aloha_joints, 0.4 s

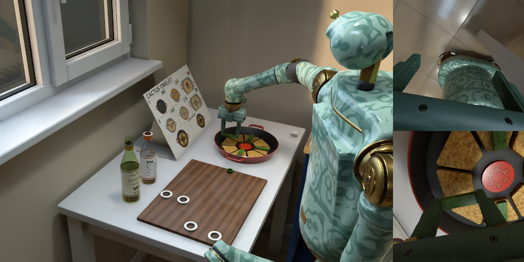R joints 15 83 -35 66 115 -73 -71, 321 -675 822, 0 0 -100, -93 36 0, 54. L joints 7 -2 -12 98 40 -122 53, 377 165 710, 0 0 -100, 0 -100 0, 110. Torso joints 336. Base. Camera 442 931 1662, 1 -89 -46, -100 -4 4
[0.126, -0.041, -0.203, 1.705, 0.694, -2.128, 0.931, 1.00, 0.263, 1.440, -0.615, 1.144, 2.006, -1.280, -1.243, 0.49, 0.336, 0.000, 0.000, 0.000]

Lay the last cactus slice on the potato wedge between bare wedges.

[0.126, -0.041, -0.204, 1.704, 0.694, -2.128, 0.932, 1.00, 0.275, 1.405, -0.612, 1.089, 1.988, -1.284, -1.277, 0.49, 0.336, 0.000, 0.000, 0.000]
